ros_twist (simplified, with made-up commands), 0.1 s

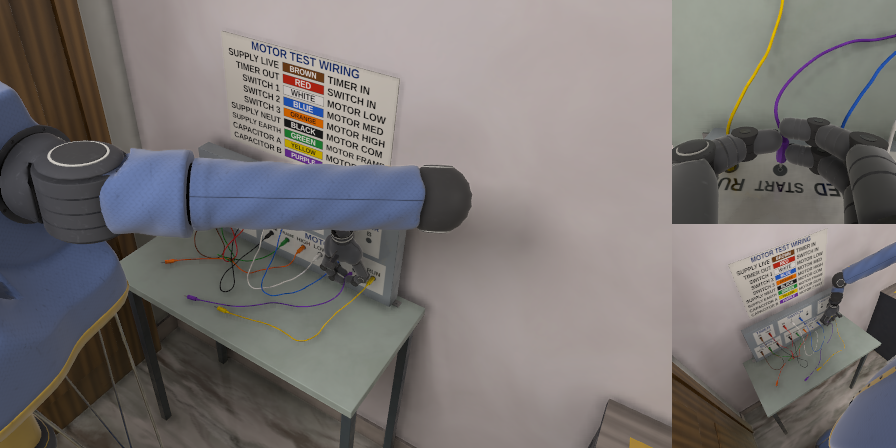R 672 -447 88, 16 -2 -99, 13 99 0, 0, tips 0 -13 160, 15 5 159, -15 12 162. Camera -417 -861 1178, 73 30 -61, 40 -91 3

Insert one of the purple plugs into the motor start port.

twist: {linear: {x: 0.027, y: 0.005, z: -0.014}, angular: {x: -0.02, y: -0.04, z: 0.02}}
gripper: {position: 0.000}
thumb: {thumb_x: 0.000, thumb_y: 0.000, thumb_z: 0.000}
index: {index_x: 0.000, index_y: 0.000, index_z: 0.000}
middle: {middle_x: 0.000, middle_y: 0.000, middle_z: 0.000}
